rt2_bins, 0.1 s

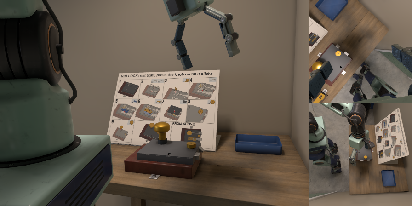R 313 -288 297, 5 -31 -95, -72 -67 18, 138. Base. Camera -299 -247 304, 97 15 -16, 15 -99 -5

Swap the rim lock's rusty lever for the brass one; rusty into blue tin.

0 142 139 118 132 124 109 0 128 128 128
